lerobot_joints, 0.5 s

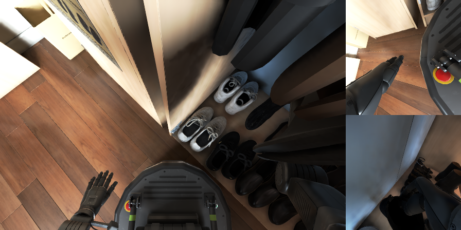R joints 43 22 9 79 -19 -91 116, 546 -543 251, 32 -14 -94, -55 -83 -6, 0, tips 15 38 123, 20 50 124, 3 50 124, -13 47 121, -28 50 109. L joints -40 12 3 122 -3 -35 10, 114 289 170, -34 13 -93, -94 1 34, 30, tips 55 -104 75, 27 -144 97, 4 -153 102, -18 -145 97, -40 -123 85. Torso joints 8. Base. Head 0 46. Camera 312 -1 871, 24 0 -97, 0 -100 0
{"right_j1.pos": 42.5, "right_j2.pos": 22.0, "right_j3.pos": 9.1, "right_j4.pos": 79.3, "right_j5.pos": -18.7, "right_j6.pos": -90.7, "right_j7.pos": 116.2, "right_grip.pos": 0, "right_thumb_x.pos": 15.1, "right_thumb_y.pos": 38.0, "right_thumb_z.pos": 123.4, "right_index_x.pos": 20.3, "right_index_y.pos": 49.8, "right_index_z.pos": 124.2, "right_middle_x.pos": 3.3, "right_middle_y.pos": 50.2, "right_middle_z.pos": 123.8, "right_ring_x.pos": -12.8, "right_ring_y.pos": 47.4, "right_ring_z.pos": 120.8, "right_little_x.pos": -27.9, "right_little_y.pos": 50.0, "right_little_z.pos": 108.9, "left_j1.pos": -39.9, "left_j2.pos": 12.4, "left_j3.pos": 3.4, "left_j4.pos": 121.8, "left_j5.pos": -3.0, "left_j6.pos": -35.3, "left_j7.pos": 9.9, "left_grip.pos": 31, "left_thumb_x.pos": 55.4, "left_thumb_y.pos": -103.8, "left_thumb_z.pos": 74.7, "left_index_x.pos": 27.0, "left_index_y.pos": -143.6, "left_index_z.pos": 96.7, "left_middle_x.pos": 3.9, "left_middle_y.pos": -153.0, "left_middle_z.pos": 102.2, "left_ring_x.pos": -17.9, "left_ring_y.pos": -145.3, "left_ring_z.pos": 97.4, "left_little_x.pos": -39.5, "left_little_y.pos": -122.6, "left_little_z.pos": 84.7, "t1.pos": 7.6, "forward.pos": 0.0, "left.pos": 0.0, "turn_left.pos": 0.0, "pan.pos": -0.1, "tilt.pos": 46.0}

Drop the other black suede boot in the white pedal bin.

{"right_j1.pos": 39.8, "right_j2.pos": 22.4, "right_j3.pos": 10.1, "right_j4.pos": 83.5, "right_j5.pos": -17.3, "right_j6.pos": -90.4, "right_j7.pos": 114.5, "right_grip.pos": 0, "right_thumb_x.pos": 19.5, "right_thumb_y.pos": 72.1, "right_thumb_z.pos": 104.4, "right_index_x.pos": 19.0, "right_index_y.pos": 29.5, "right_index_z.pos": 112.8, "right_middle_x.pos": 4.5, "right_middle_y.pos": 42.4, "right_middle_z.pos": 119.5, "right_ring_x.pos": -11.3, "right_ring_y.pos": 43.6, "right_ring_z.pos": 119.1, "right_little_x.pos": -27.9, "right_little_y.pos": 50.0, "right_little_z.pos": 108.9, "left_j1.pos": -39.9, "left_j2.pos": 12.4, "left_j3.pos": 3.3, "left_j4.pos": 121.8, "left_j5.pos": -3.0, "left_j6.pos": -35.3, "left_j7.pos": 9.9, "left_grip.pos": 31, "left_thumb_x.pos": 55.5, "left_thumb_y.pos": -104.2, "left_thumb_z.pos": 75.0, "left_index_x.pos": 26.9, "left_index_y.pos": -143.6, "left_index_z.pos": 96.8, "left_middle_x.pos": 3.9, "left_middle_y.pos": -153.1, "left_middle_z.pos": 102.0, "left_ring_x.pos": -18.0, "left_ring_y.pos": -145.1, "left_ring_z.pos": 97.1, "left_little_x.pos": -39.5, "left_little_y.pos": -122.6, "left_little_z.pos": 84.7, "t1.pos": 7.8, "forward.pos": 0.0, "left.pos": 0.1, "turn_left.pos": 0.0, "pan.pos": -0.1, "tilt.pos": 45.9}
